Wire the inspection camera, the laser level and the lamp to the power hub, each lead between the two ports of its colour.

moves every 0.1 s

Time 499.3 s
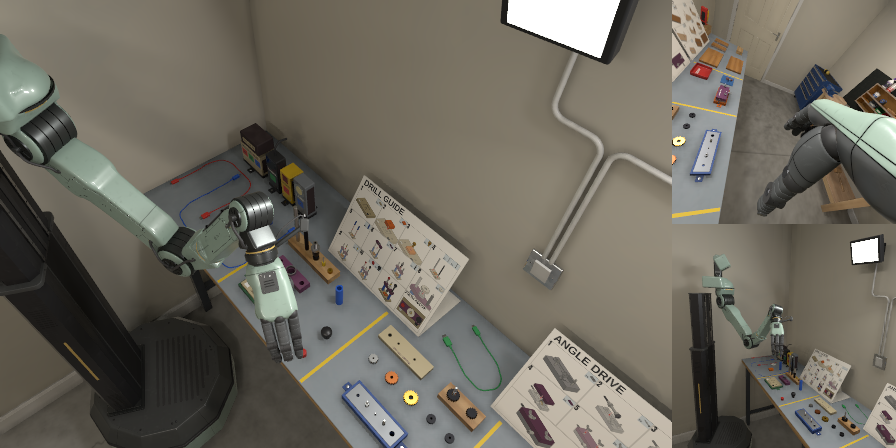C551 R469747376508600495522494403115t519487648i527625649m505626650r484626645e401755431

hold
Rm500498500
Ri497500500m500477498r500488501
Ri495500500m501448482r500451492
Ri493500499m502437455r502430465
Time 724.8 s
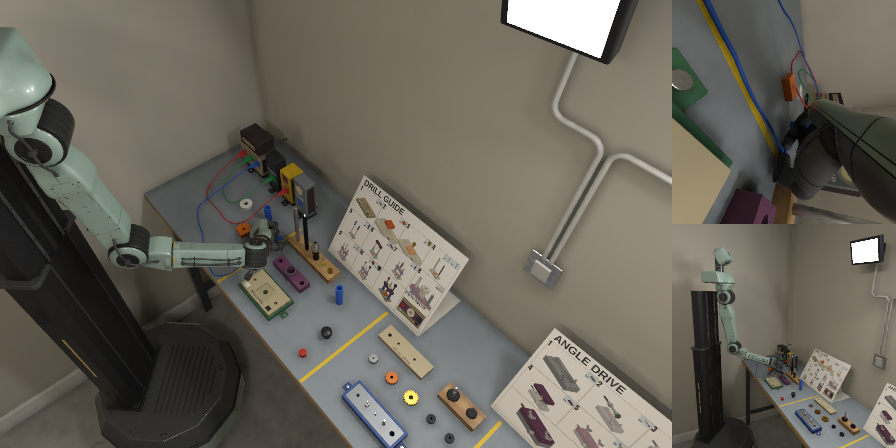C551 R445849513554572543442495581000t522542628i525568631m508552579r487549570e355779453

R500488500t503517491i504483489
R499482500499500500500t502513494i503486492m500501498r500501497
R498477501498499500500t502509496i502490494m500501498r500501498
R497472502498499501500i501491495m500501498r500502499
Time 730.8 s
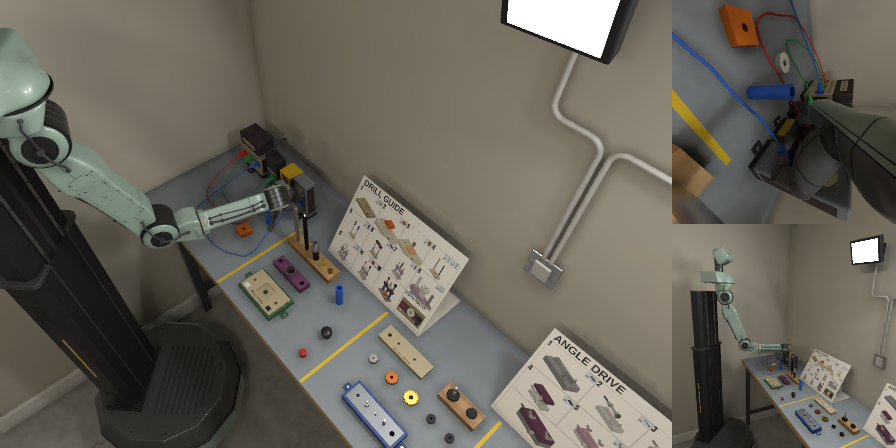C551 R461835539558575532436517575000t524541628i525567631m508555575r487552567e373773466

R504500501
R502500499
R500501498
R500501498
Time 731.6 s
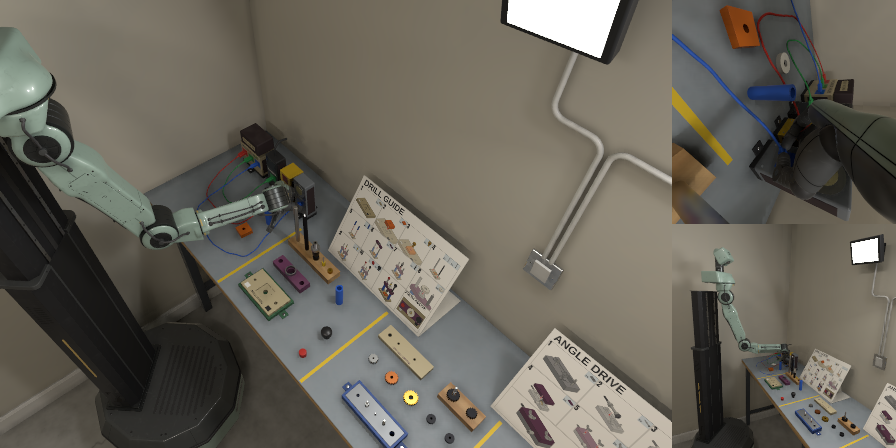C551 R461835539559575532437518575000t522542629i524568632m508555575r487552567e372774465

Rt501505498i501494497
Rt501500500i501500500
Rt501499500i501501500
Rt500499500i500501500
Rt500499500
Rt500497500i499502500
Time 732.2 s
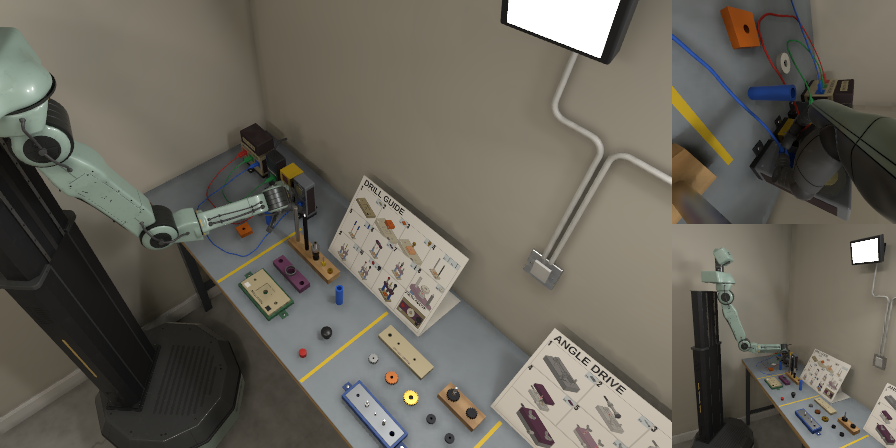C551 R461835539559575532437518575002t522541629i525570632m508555575r487552567e372774465

Rt500492500i499508499m500499504r500498503
Rt500490500i498512498m500499507r500498506
Rt500494500i499508499m500500507r500499506
Rt500499500i499503500m500500507r500499507
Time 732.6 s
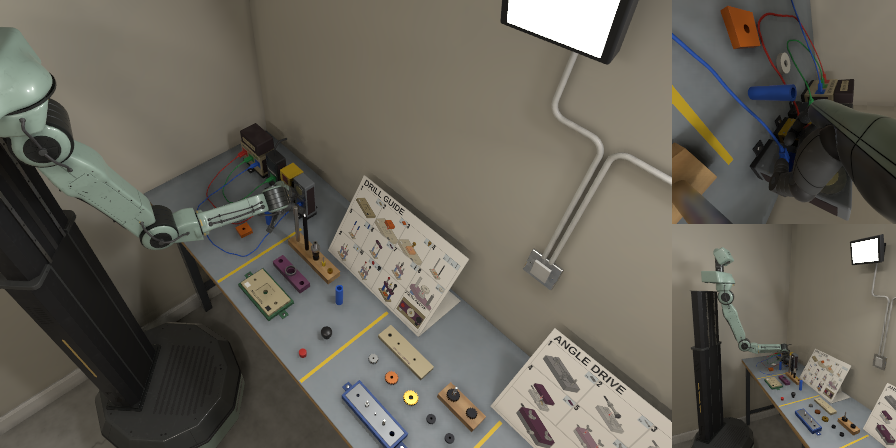C551 R461835539559575532437518575016t522532629i523580631m508554582r487550573e372774465

Ri500499500m500500506r500499506
Rm499499505r500498505
Rm499499504
R500499500m500499502
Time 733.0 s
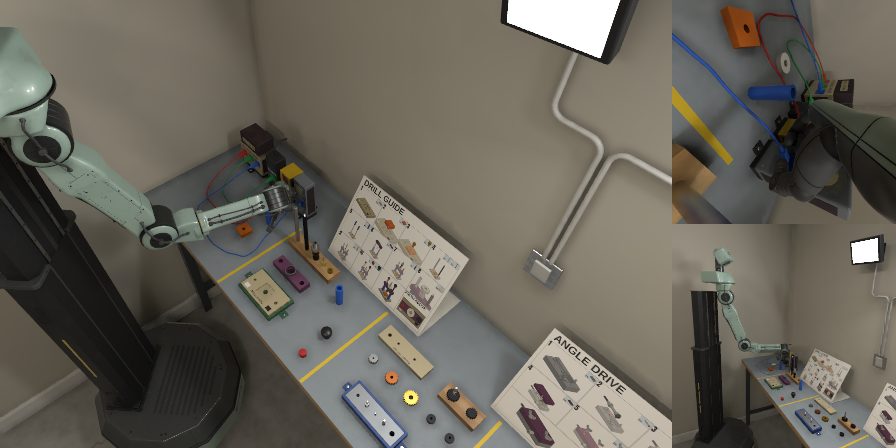C551 R461835539559575532437518575014t522533629i523580631m508553589r487548579e372774465

R499496499
R497493499
R495489498500500501500
R494484497
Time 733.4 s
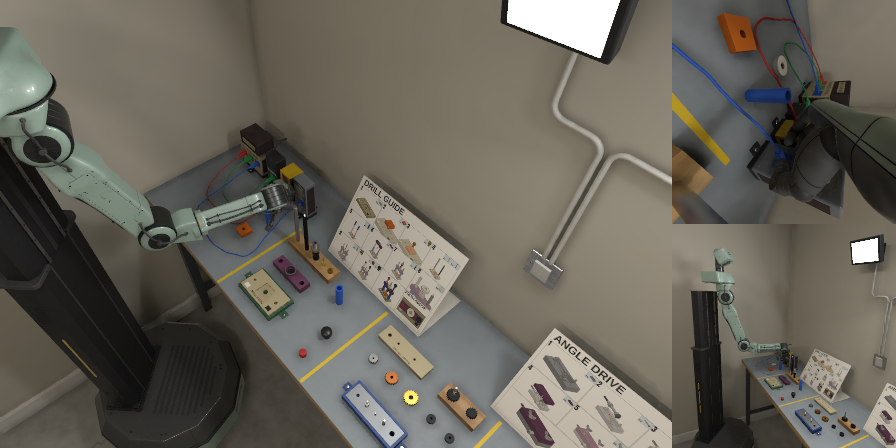C551 R460832538558575532437517575014t522533629i523580631m508552589r487548579e371774464

R492479497500500502500
R489475496500499503500
R486471497500499505500
R483468498499499505500
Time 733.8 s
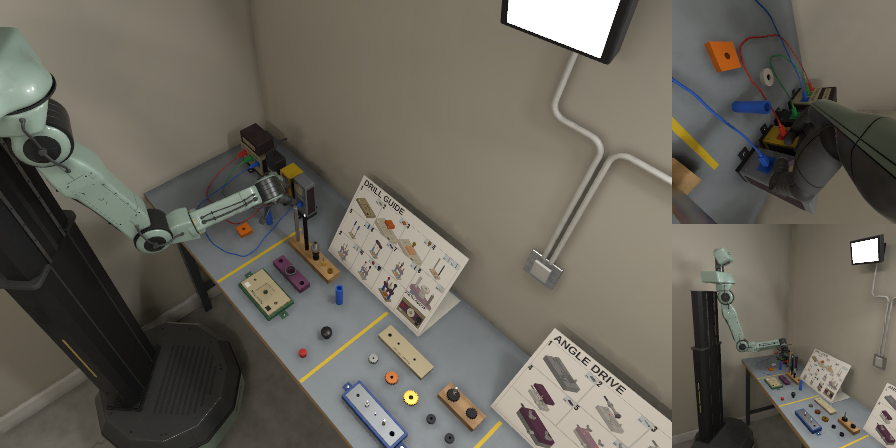C551 R455821537555577532435514575014t522533629i523580631m508552589r487548579e368775463

R481466501498500503500
R479467503497501501500
R482472502497501500500
R486477500498500500500
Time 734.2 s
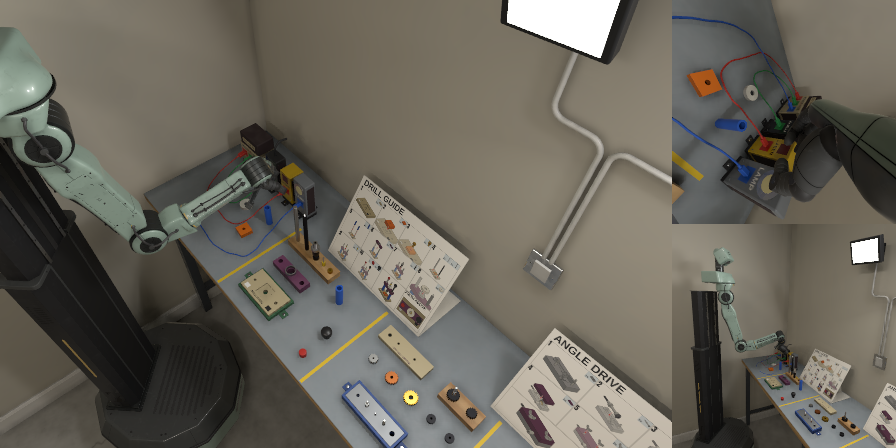C551 R446807537553580529436516575014t522533629i523580631m508552589r487548579e364776463

R491482500498500500500
R495488500
R497494500
hold
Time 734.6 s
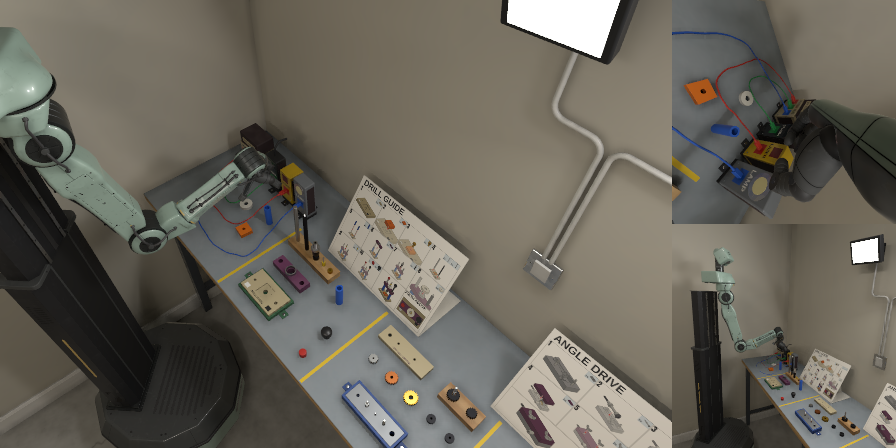C551 R443802537553580527436517575014t522533629i523580631m508552589r487548579e364776463

hold
R500499500
hold
hold
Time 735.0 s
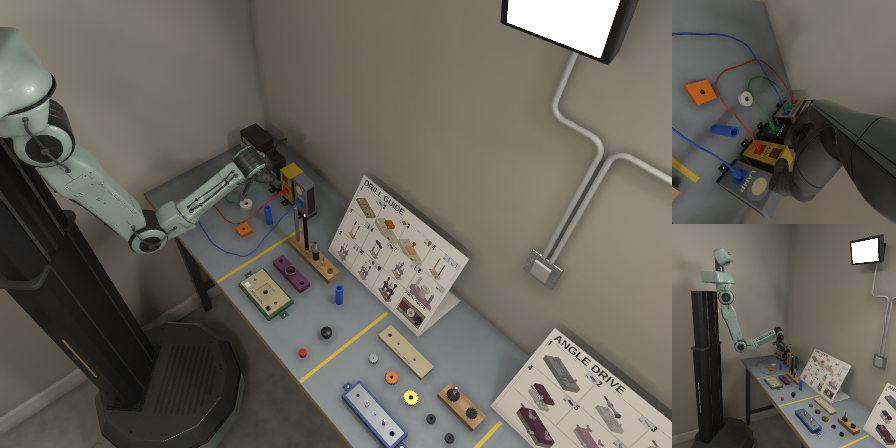C551 R443801537553580527436517575014t522533629i523580631m508552589r487548579e364776463

hold
hold
hold
hold
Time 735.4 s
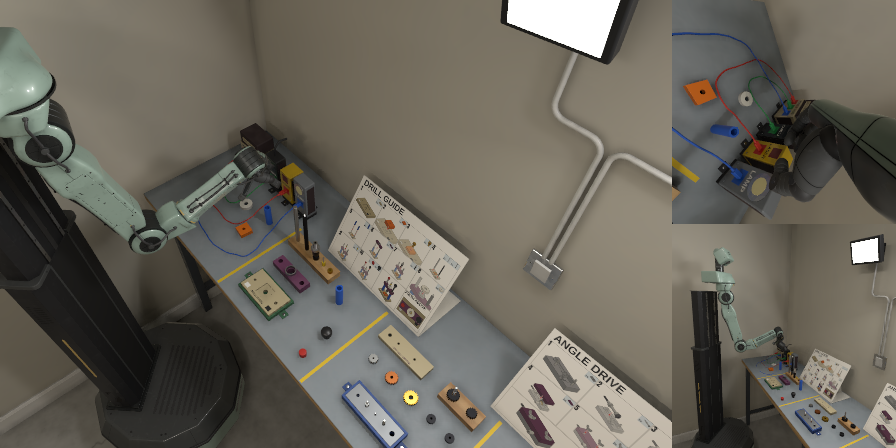C551 R443801537553580527436517575014t522533629i523580631m508552589r487548579e364776463

hold
hold
hold
hold
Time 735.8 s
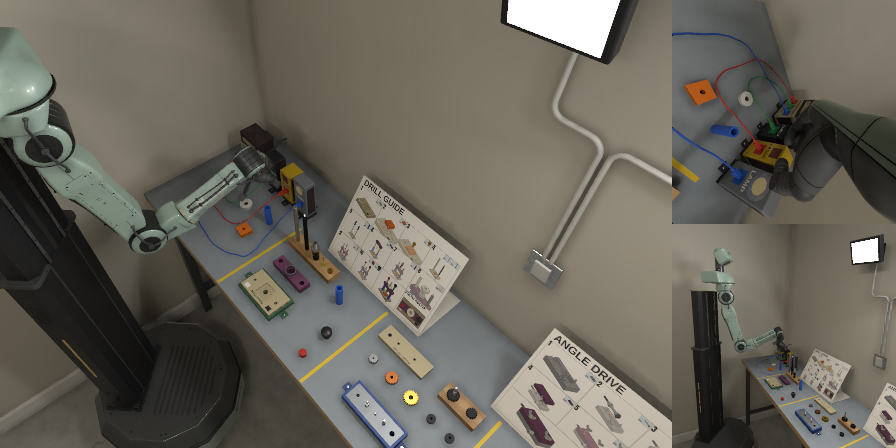C551 R443801537553580527436517575014t522533629i523580631m508552589r487548579e364776463

done
